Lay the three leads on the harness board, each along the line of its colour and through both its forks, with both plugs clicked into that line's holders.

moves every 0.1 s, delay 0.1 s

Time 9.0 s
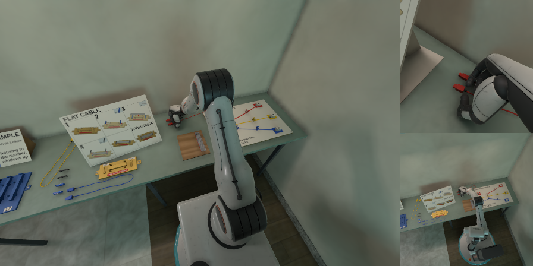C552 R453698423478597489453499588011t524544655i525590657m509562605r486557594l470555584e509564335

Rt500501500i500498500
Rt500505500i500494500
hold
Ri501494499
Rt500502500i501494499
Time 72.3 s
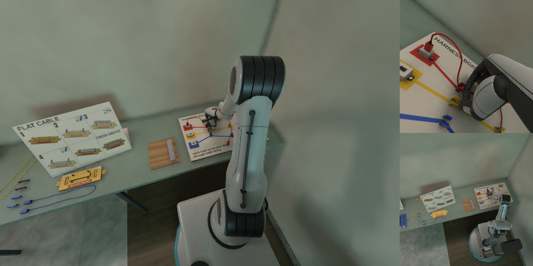C552 R517691416500600500469500595000t525556654i527573656m510564589r485561580l469559572e530546323

R500502499
hold
R500501499
hold
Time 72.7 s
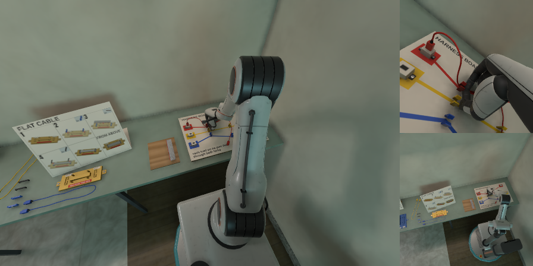C552 R517692416500600500469500595000t525556654i527573656m510564589r485561580l469559572e530546323

hold
R501500500t500502498i500500498m500500503r500499502l501499502
R502500500t500492500i499511500m499500506r500497509l501499505
R503500500t500485501i498519500m499496511r500498507l502496508
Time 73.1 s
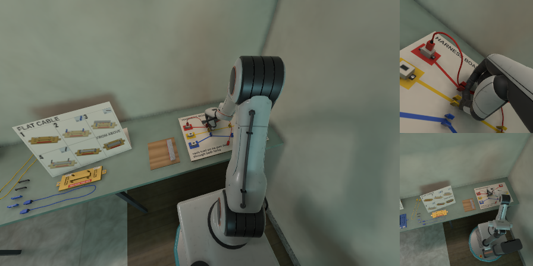C552 R518691416500600500469500595000t525556654i527574656m510564591r485560581l469559574e531546323

R503500500t500484502i498518501m499498512r500498510l501497509
R502497500t499490501i498510501r500499507
R501493500t499497499m500502505r500498504
R500486499t500500499r500500502l500500502
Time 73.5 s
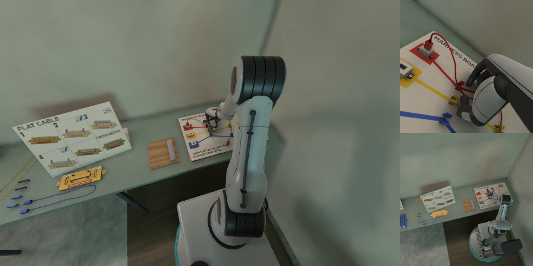C552 R518690416500600500469500595016t524540655i524593657m508561603r486557593l470555583e531545322

R501481499500499501500m500500502r500500501
R506485496500497504500m500500501
R512493493499495508500
R519497488498492512500
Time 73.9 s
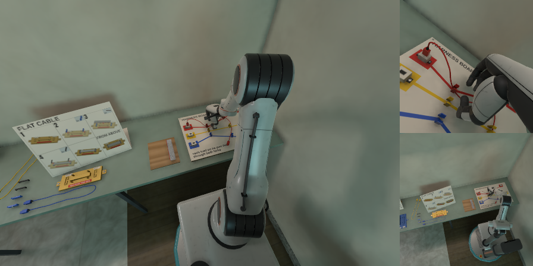C552 R520683415496600500466498594016t524540654i524594657m509562605r486557594l469555585e534542318

R525497485497489515500
R528497484496487516500
R528496484496485516500
R527496484495482515500
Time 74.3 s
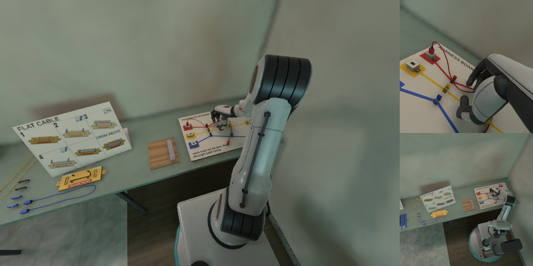C552 R528681410478597495454494588016t524540655i524594657m509562605r486557594l469555585e543545320

R525496484495480513500
R524497485495476510500
R523496486495473507500
R521496486494471504500
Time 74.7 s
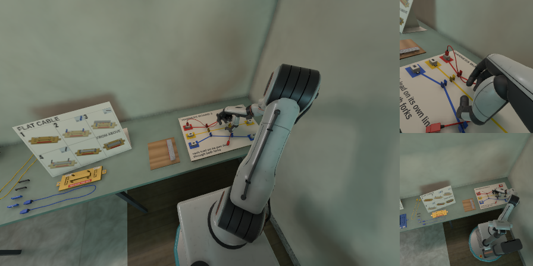C552 R538678402464591481431488571016t524540655i524594657m509562605r486557594l469555585e555554328

R520496487493470501500
R517497488493469499500
R514498489493470497500
R512500490493472495500
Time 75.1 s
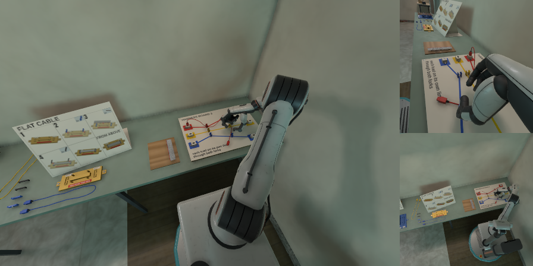C552 R549675394479588457405491530016t524540655i524594657m509562605r486557594l469555585e559569339

R509501492493476495500
R505506494494483496500
R503511496496489497500
hold
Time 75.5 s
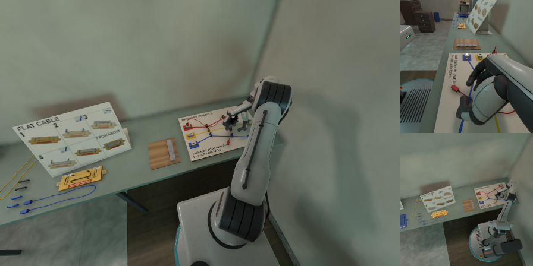C552 R553676391498585447400499502016t524540655i524594657m509562605r486557594l469555585e556575344

hold
R499501499
hold
R498503498
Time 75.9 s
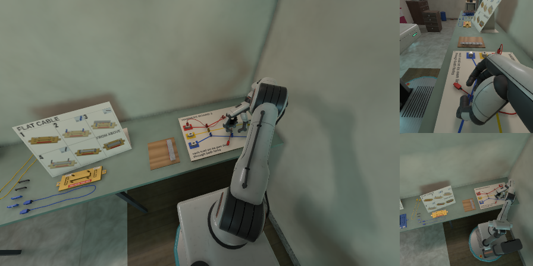C552 R554677390501584445400500498016t524540655i524594657m509562605r486557594l469555585e556578346

R491513490500504501500
R484524481500508501500
R481526477501509500500
R482523478502508499500
